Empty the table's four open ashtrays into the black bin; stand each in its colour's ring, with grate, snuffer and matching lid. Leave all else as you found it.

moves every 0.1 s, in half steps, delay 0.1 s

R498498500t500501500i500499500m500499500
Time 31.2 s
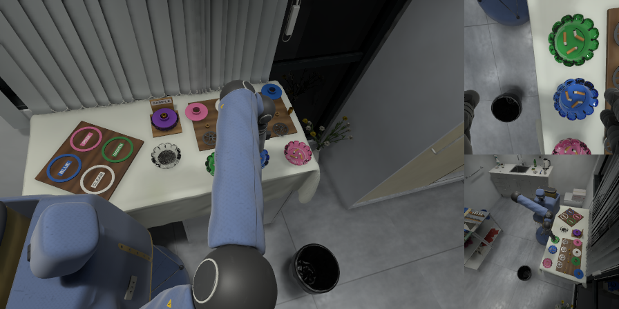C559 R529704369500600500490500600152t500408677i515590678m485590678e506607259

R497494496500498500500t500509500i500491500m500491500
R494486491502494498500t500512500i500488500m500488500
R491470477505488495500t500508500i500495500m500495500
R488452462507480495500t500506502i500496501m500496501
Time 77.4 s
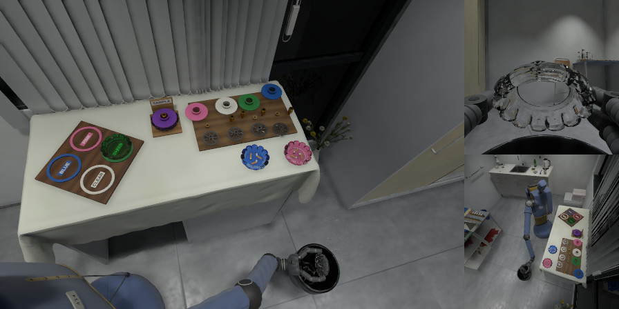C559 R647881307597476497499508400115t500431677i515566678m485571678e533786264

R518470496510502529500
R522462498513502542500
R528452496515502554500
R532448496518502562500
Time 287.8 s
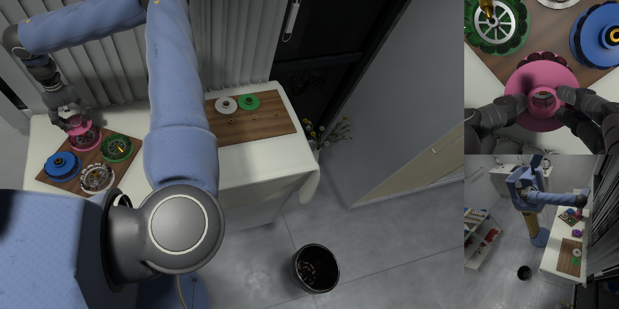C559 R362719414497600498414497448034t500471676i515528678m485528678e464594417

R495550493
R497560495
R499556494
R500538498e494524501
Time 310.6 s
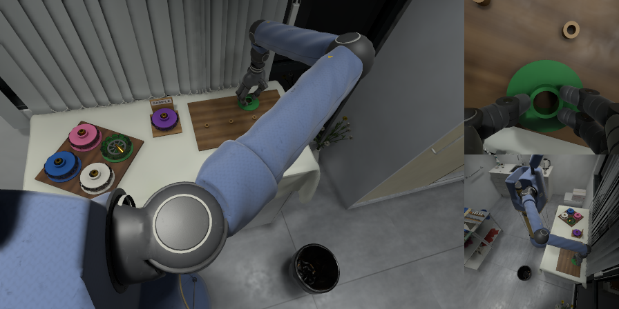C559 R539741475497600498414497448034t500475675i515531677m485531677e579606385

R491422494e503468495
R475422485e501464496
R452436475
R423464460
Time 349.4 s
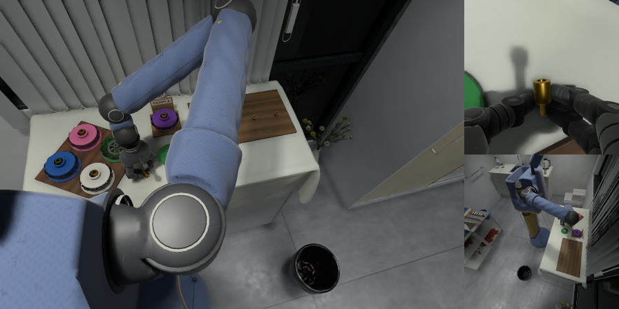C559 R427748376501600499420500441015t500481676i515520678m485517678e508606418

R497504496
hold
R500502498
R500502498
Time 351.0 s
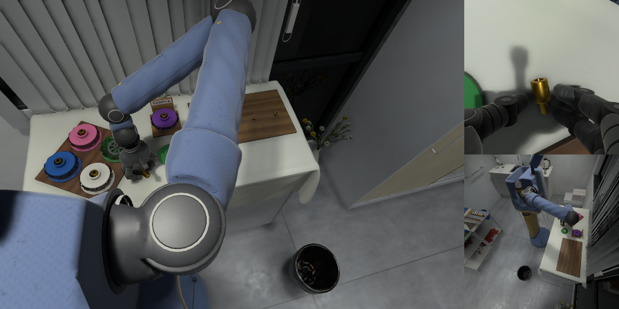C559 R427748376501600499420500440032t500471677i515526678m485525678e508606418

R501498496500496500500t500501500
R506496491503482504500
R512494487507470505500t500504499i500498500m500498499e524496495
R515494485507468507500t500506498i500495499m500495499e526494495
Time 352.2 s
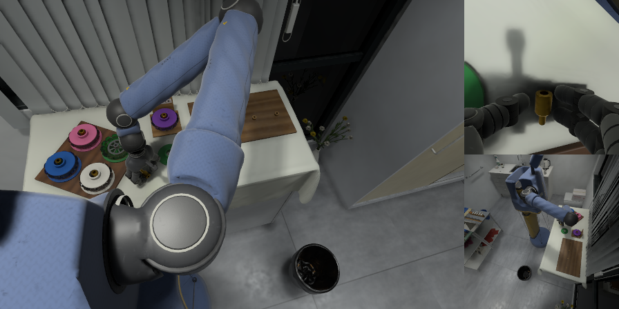C559 R430748373496600503436500423030t500473677i515526678m485526678e512606418

hold
hold
Rt500503500i500497500m500497500
Rt500505500i500495500m500495500
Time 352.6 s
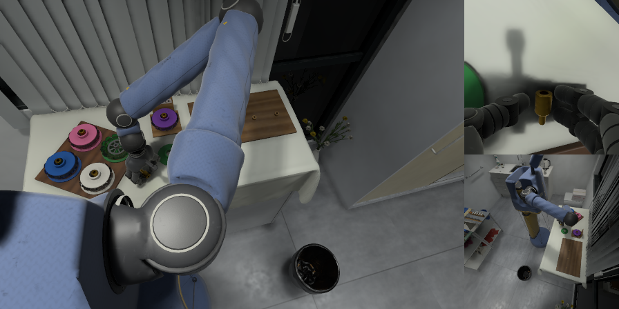C559 R430748373496600503436500423029t500474677i515525678m485525678e512606418

R498500498t500505500
Rt500505500i500495500m500495500
Rt500505500i500495500m500495500
Rt500505500i500495500m500495500
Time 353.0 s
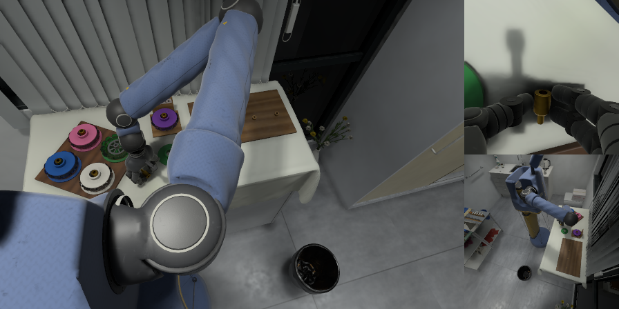C559 R430748373496600503436500423019t500479677i515522678m485520678e512606418

Rt500500499i500498500m500500499
Rt500504499i500496499m500497499
Rt500507497i500494498m500495498
Rt500507498
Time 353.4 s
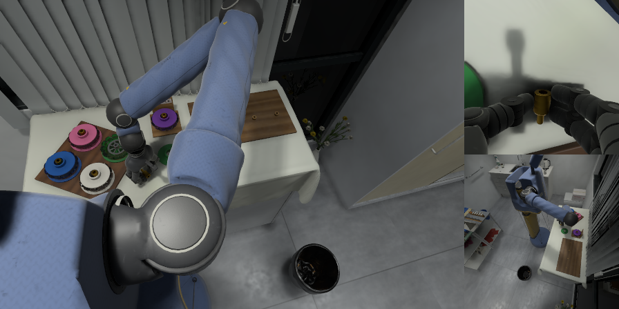C559 R430748373496600503436500423018t500480677i515521678m485520678e512606418

hold
hold
hold
hold
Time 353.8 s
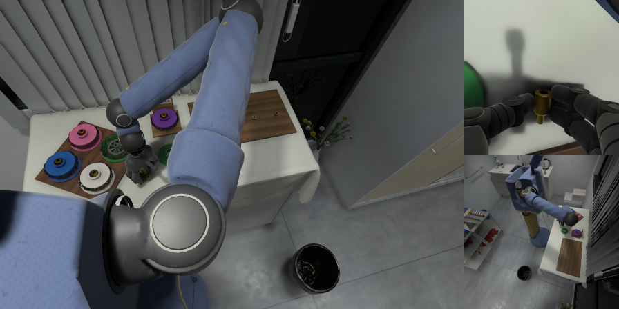C559 R430748373496600503436500423017t500481677i515521678m485520678e512606418

hold
hold
hold
hold
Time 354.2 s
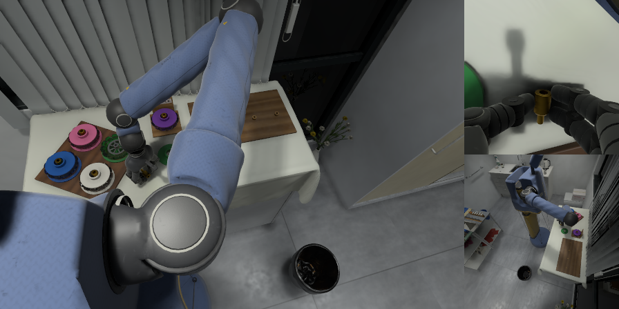C559 R430748373496600503436500423017t500481677i515521678m485520678e512606418

hold
hold
hold
hold
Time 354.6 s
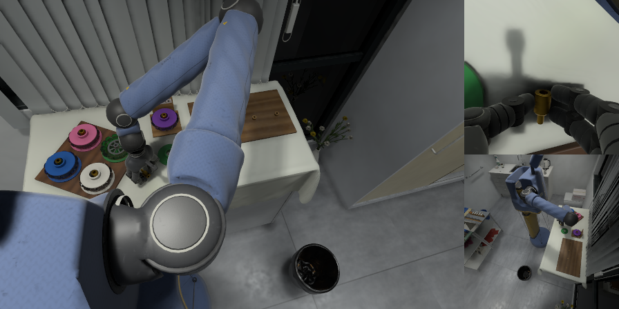C559 R430748373496600503436500423017t500481677i515521678m485520678e512606418

hold
hold
hold
hold
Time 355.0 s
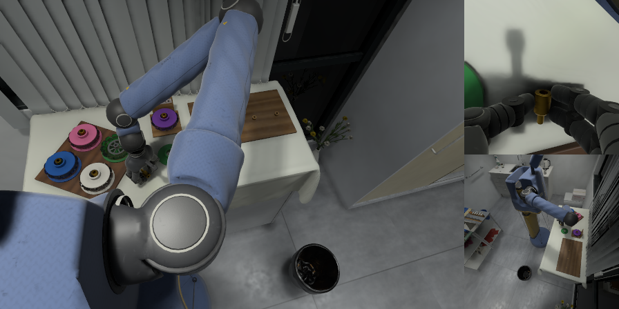C559 R430748373496600503436500423017t500481677i515521678m485520678e512606418

hold
hold
hold
hold
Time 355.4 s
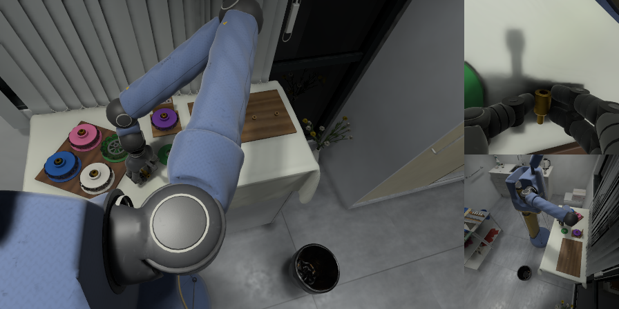C559 R430748373496600503436500423017t500481677i515521678m485520678e512606418

hold
hold
hold
hold
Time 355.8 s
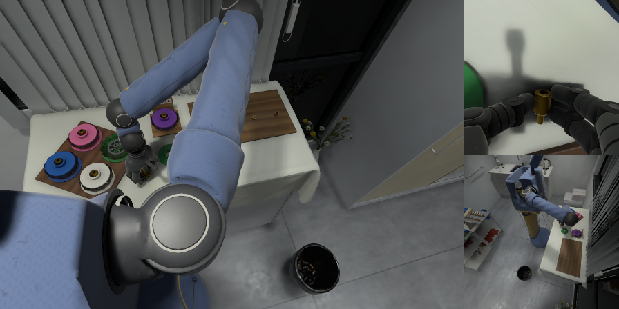C559 R430748373496600503436500423017t500481677i515521678m485520678e512606418

hold
hold
R500498498
R500486498
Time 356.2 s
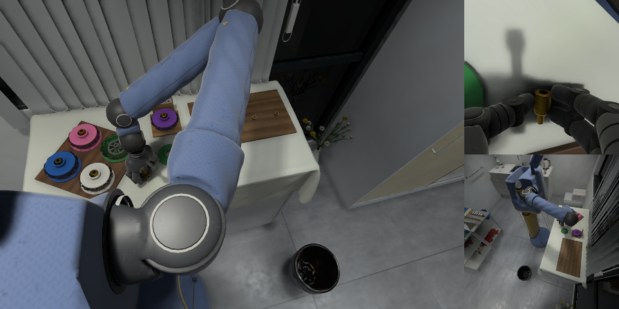C559 R430748373496600503436500423017t500481677i515521678m485520678e512606418

R500468498
R498436498
R498412498e520426490
R500402498500502500500e517414484
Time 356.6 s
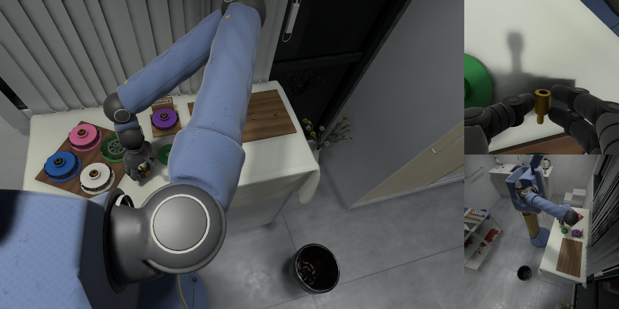C559 R430736373496600503436500423017t500481677i515520678m485520678e514596416

R500408502498504498500
R506438509495510495500
R511472516492518491500
R522494528485530489500
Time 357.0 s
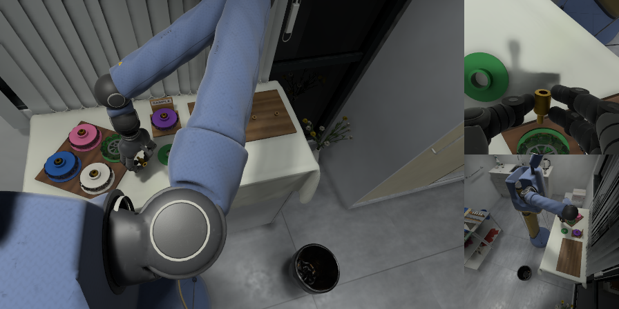C559 R432723375499600501430500428017t500481677i515520678m485520678e517584414

R530500539481540485500
R538502546476548484500e547506489
R542504549474552483500e547510489
R543504551473554485500e556518487
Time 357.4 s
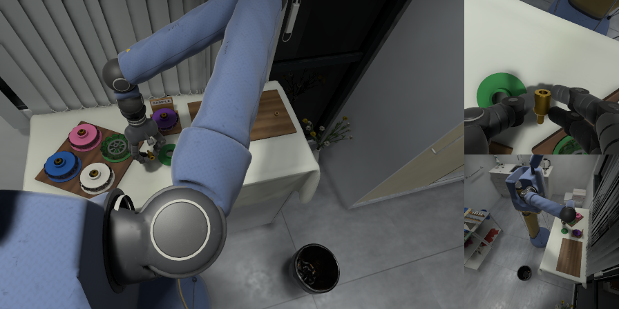C559 R440724384507598483411498455017t500481677i515520678m485520678e526585412

R542504549471554487500e564528485
R545504550470554492500e574534481
R547504552470554494500e577536479
R547504552471554498500e578540474
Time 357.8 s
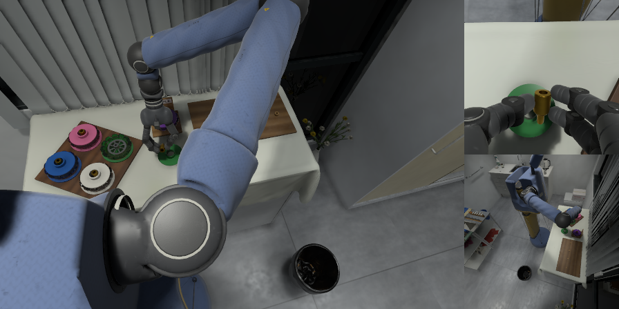C559 R450725395502592460400499493017t500481677i515520678m485520678e540591408

R547504550469554500500e576548471
R546504548470554504500e581548466
R548506548471554508500e584554459
R549504549472554512500e587554454
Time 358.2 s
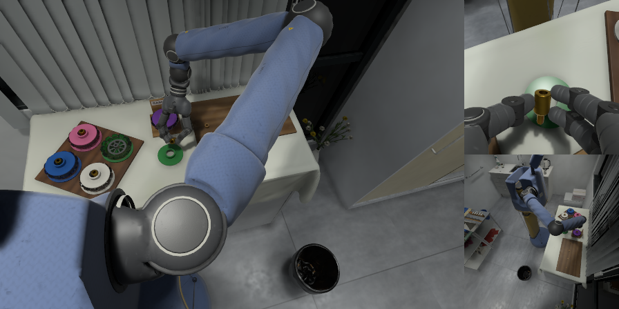C559 R459726405480580444406499533017t500481677i515520678m485520678e557601400

R550506547472554514500e588562448
R548504548475554517500e588560440
R547506544475554519500e589566435
R547504544478554523500e589566425
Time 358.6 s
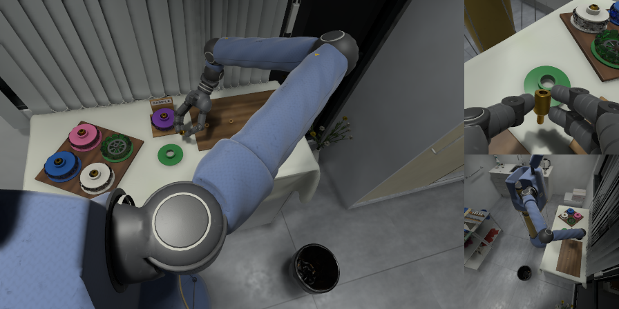C559 R469727416449565443425499566017t500481677i515520678m485520678e576613388

R547506544480554524500
R545506540484552524500
R540506535487548525500e573560414
R537506531491546524500e567554415
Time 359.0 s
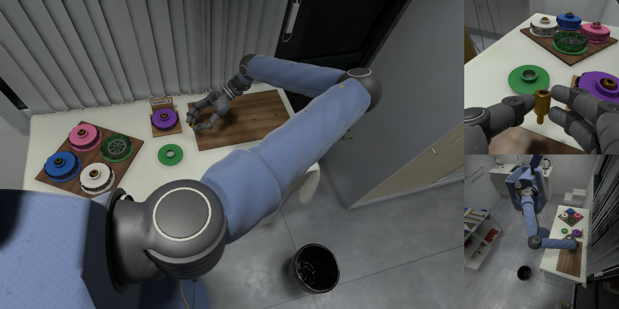C559 R479729425422547460454499589017t500481677i515520678m485520678e593626370

R532504528493542524500
R530502527494538522500
R525502526496538521500
R524502526498536521500
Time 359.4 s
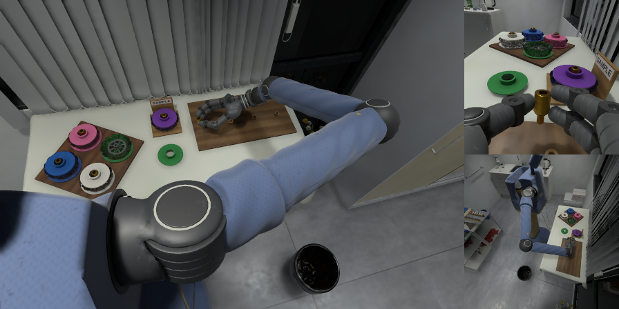C559 R486729432407533481480499598017t500481677i515520678m485520678e603635354

R525504522498534519500e527536442
R518502517499528516500
R508500511498520513500
R499498504499512506500
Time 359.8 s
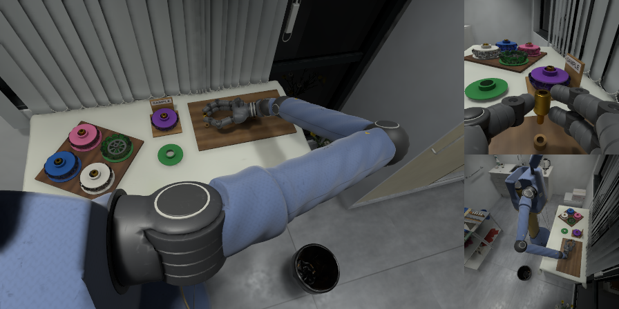C559 R491730436402522499499500600017t500481677i515520678m485520678e607641345

R496496501
hold
hold
hold
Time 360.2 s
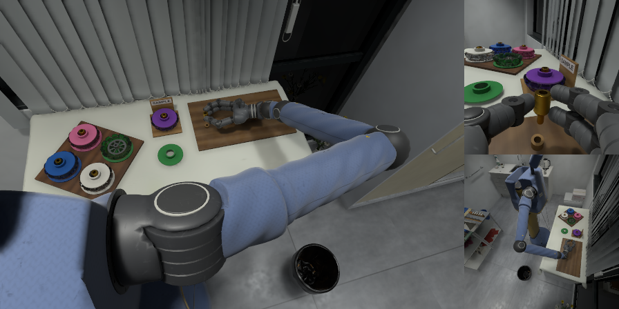C559 R491730437402521501501500600017t500481677i515520678m485520678e608641344

hold
R495494497
hold
hold
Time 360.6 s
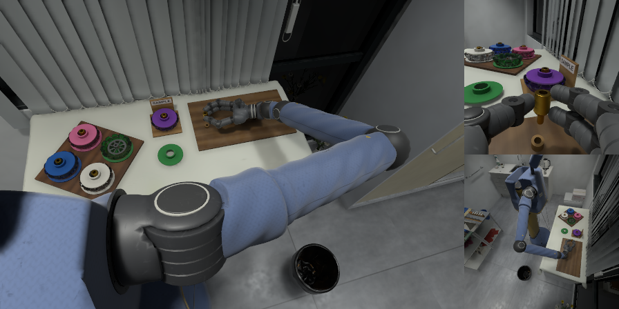C559 R490730437402521501502500600017t500481677i515520678m485520678e608641343

hold
hold
hold
hold
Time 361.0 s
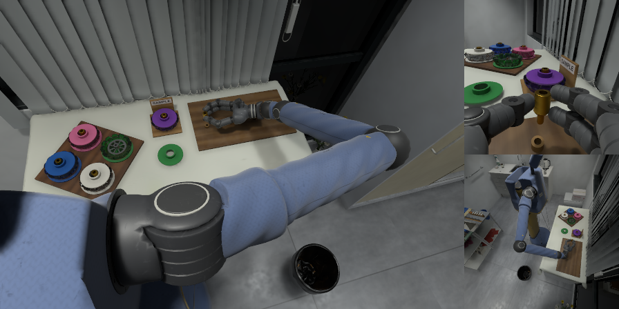C559 R490730437402521501501500600017t500481677i515520678m485520678e608641344

R498498498
R497504496502500502500
R497514495505500503500
R499526494507500503500
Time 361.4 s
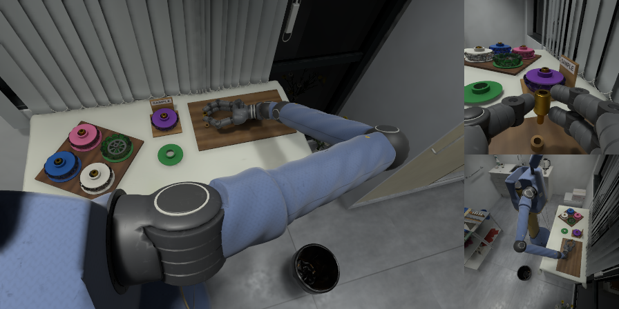C559 R490732437402520502501499600017t500481677i515520678m485520678e607642344

R499534496
R499530496504500501500
R497520496
R497508496
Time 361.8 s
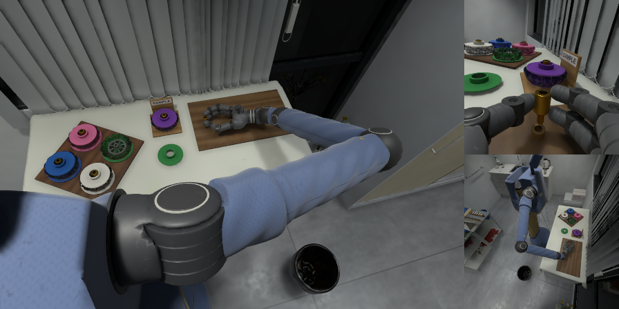C559 R490738436402519502501496600017t500481677i515520678m485520678e606646345

hold
hold
hold
hold
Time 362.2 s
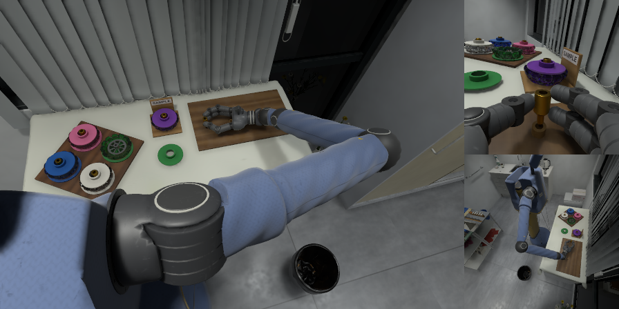C559 R490738436402519502501496600017t500481677i515520678m485520678e606646345

R500498498
hold
R500496498
hold
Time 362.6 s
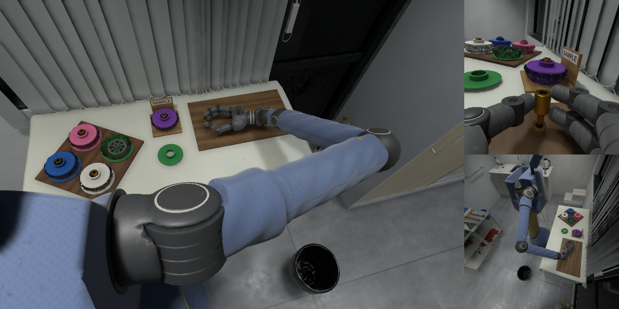C559 R490739436402519502501496600017t500481677i515520678m485520678e606646345

hold
hold
hold
hold
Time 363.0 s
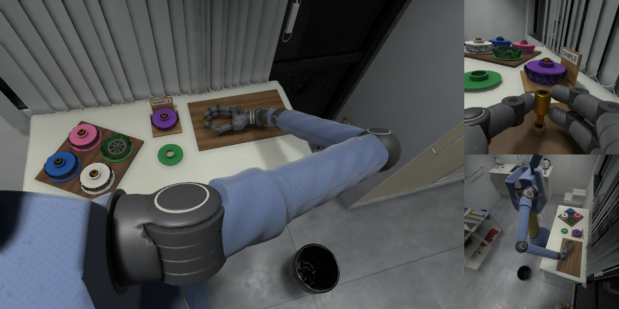C559 R490738436402519502501496600017t500481677i515520678m485520678e606646345

hold
hold
hold
hold
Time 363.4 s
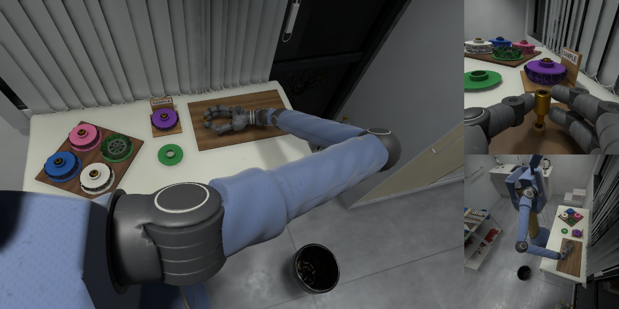C559 R490738436402519502501496600017t500481677i515520678m485520678e606646345

hold
R499498496
R499500496
R499500496
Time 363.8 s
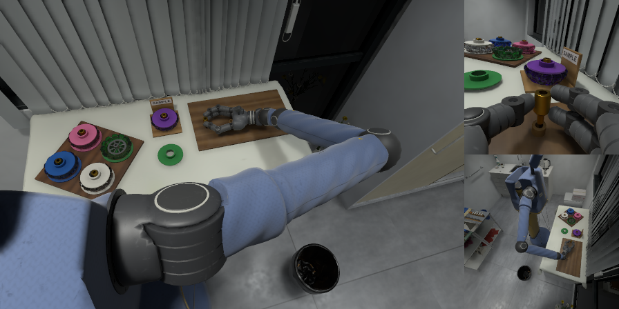C559 R491739436402519502501496600017t500481677i515520678m485520678e606646345

R498502498
R498504498
R498506498
hold
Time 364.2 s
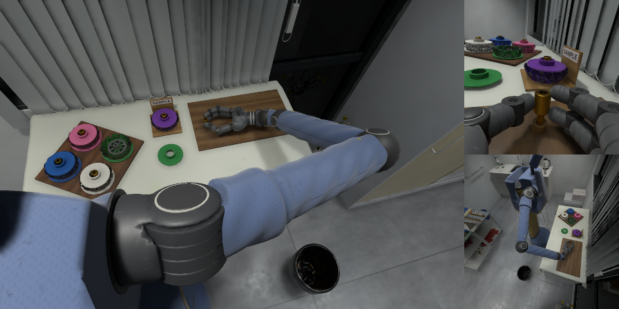C559 R491740436402519502501496600017t500481677i515520678m485519678e605647345

hold
hold
hold
hold
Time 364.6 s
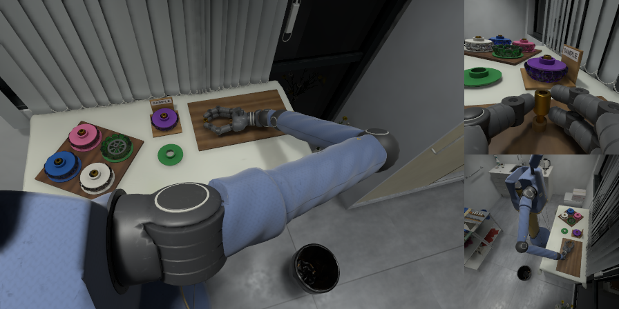C559 R491741436402519502501496600017t500481677i515520678m485519678e605647345

hold
hold
hold
hold
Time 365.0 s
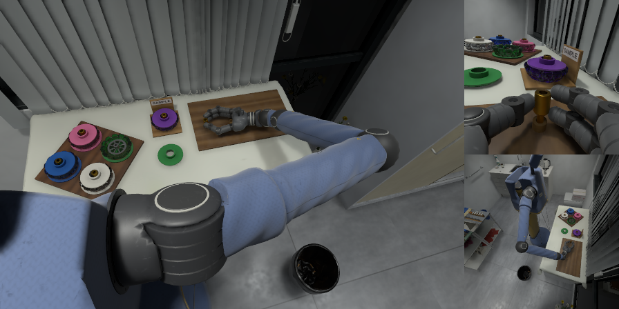C559 R491741436402519502501496600017t500481677i515520678m485519678e605647345

hold
hold
hold
R497498496
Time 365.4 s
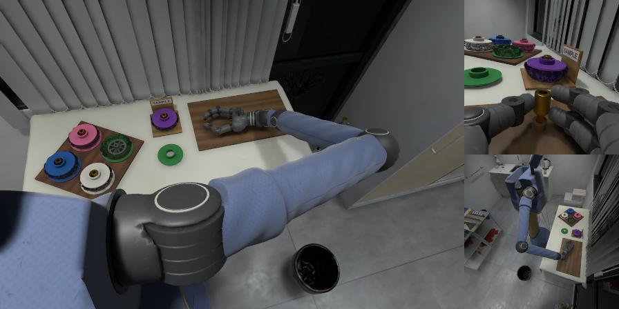C559 R491741436402519502501496600017t500481677i515520678m485519678e605647345

R497500496
R498502498
R498502498
hold
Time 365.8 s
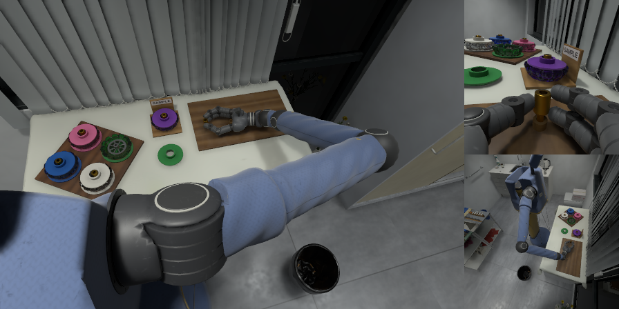C559 R491741436402519502501496600017t500481677i515520678m485519678e605648346

hold
hold
Rt500504498i500497499m500497499
Rt500501500i500499500m500499500
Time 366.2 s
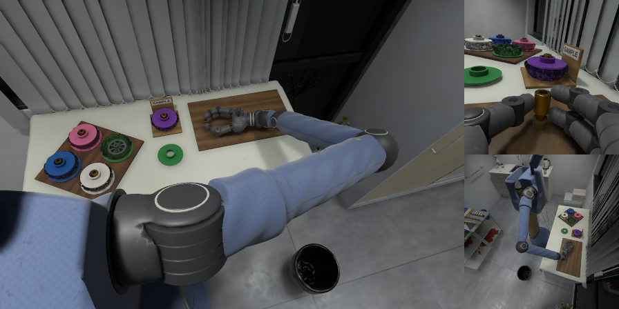C559 R491741436402519502501496600017t500480677i515520678m485519678e605648345

Rt500499500i500501500m500501500
Rt500498500i500503500m500503500
Rt500497500i500504500m500504500
Rt500493500i500506500m500506500
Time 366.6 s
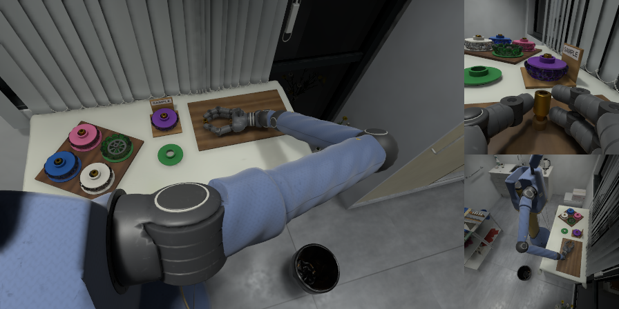C559 R490741436402519502501496600022t500478677i515523678m485522678e605648346

Rt500493500m500506500
Rm500504500
hold
hold
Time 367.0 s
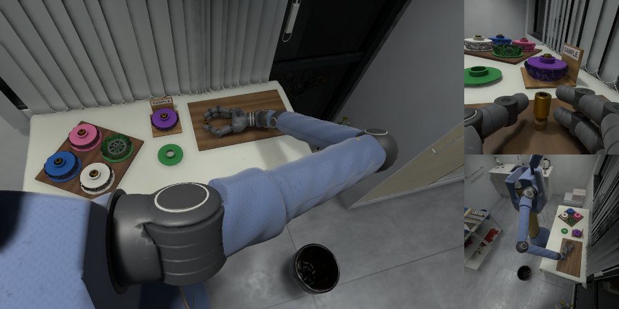C559 R490741436402519502501496600033t500471677i515527678m485527678e605648346

hold
hold
hold
hold
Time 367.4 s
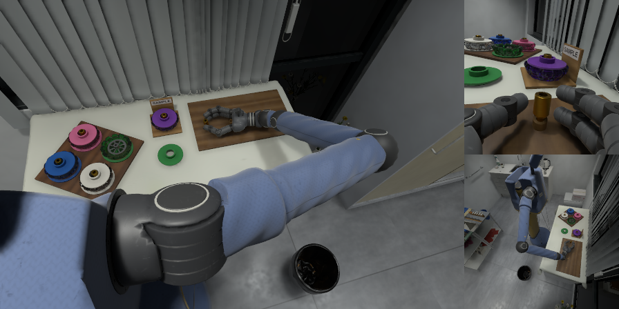C559 R490741436402519502501496600033t500471677i515527678m485527678e605648346

hold
hold
hold
R510490498
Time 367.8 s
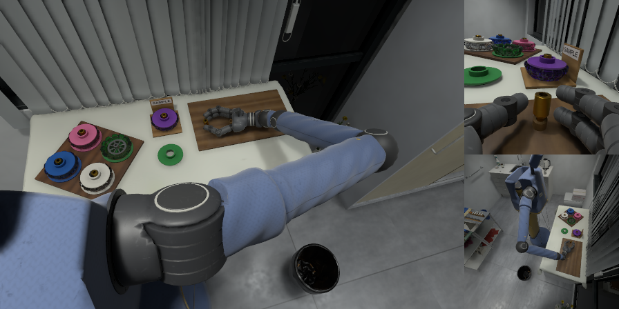C559 R490741436402519502501496600033t500471677i515527678m485527678e605648346

R524480497
R538460497
R544440497500498500500
R532420498
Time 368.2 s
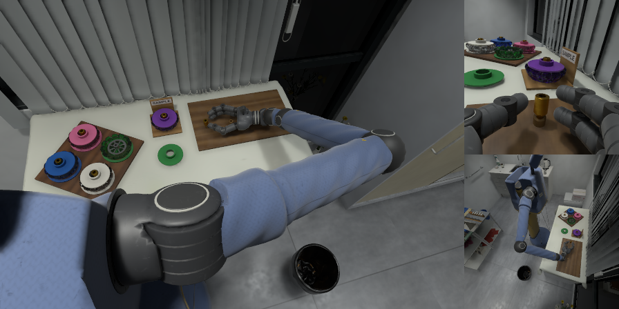C559 R498734436402519502501496600034t500471677i515527678m485527678e609643341

R516410499500496498500
R504428497501492494500
R498454500500488490500
R495478503501478484500
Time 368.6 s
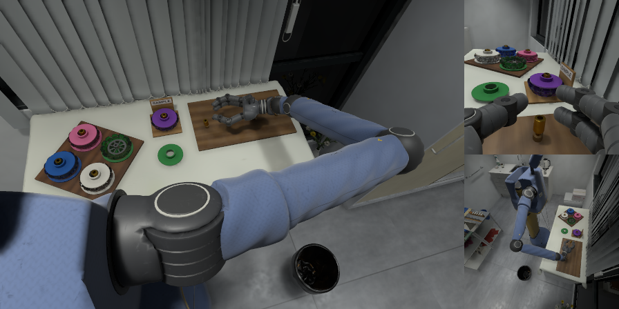C559 R500720436403523497496496600034t500471677i515528678m485527678e611635339

R491492504502470477500e465482572
R488492502501468475500e459480582
R490494500502470477500e456470584
R492494500504470477500e450462585
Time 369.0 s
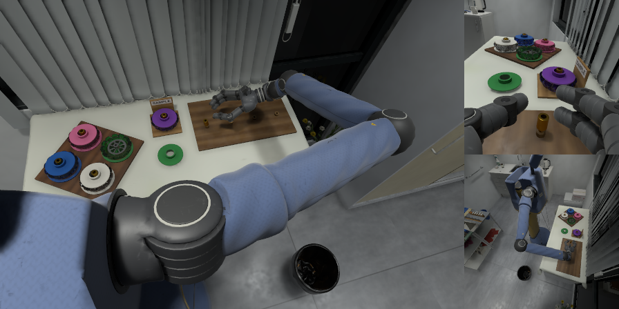C559 R499720436410537479476497597034t500471677i515528678m485527678e605630353

R490494500506468476500
R488496500507466476500
R486496501509462474500
R486496501513460471500
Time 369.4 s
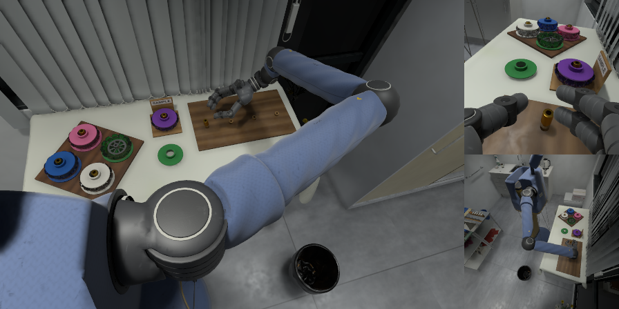C559 R498720436424552462454498589034t500471677i515528678m485527678e594621370

R482496500518454470500
R484496499522448469500e399418598
R484494499525446471500
R483494497527448472500
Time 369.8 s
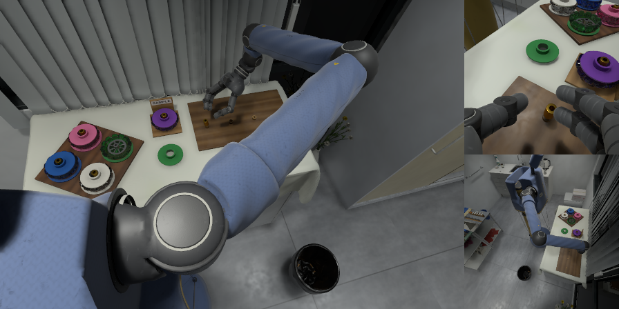C559 R495720437451572450427498568034t500471677i515528678m485527678e577606386

R483498495530448476500
R485498495531448480500
R485498497533448483500e451448528
R485498495534448485500e459450520
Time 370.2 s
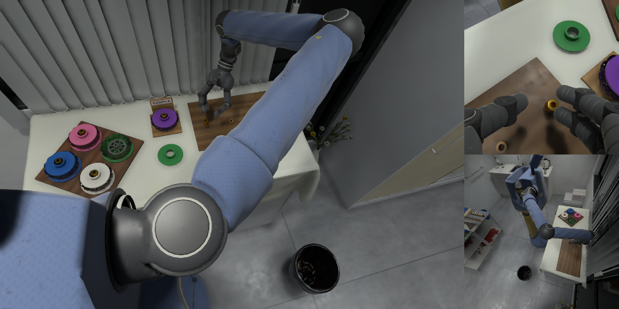C559 R493721436480587455407498537034t500471677i515528678m485527678e566594393

R484498493535450489500e481470508
R484498493535450493500e498484498
R487498494536450497500e510482490
R489498494535450499500
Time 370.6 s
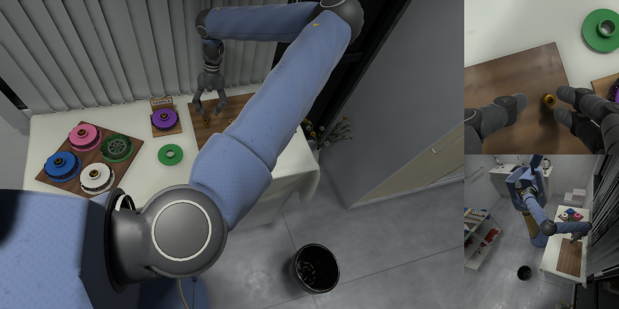C559 R491721436498597475400498500034t500471677i515528678m485527678e565588393

R489500494531448502500
R489500494525446505500
R487500494522448506500e527512482
R489500494517456505500e527524484
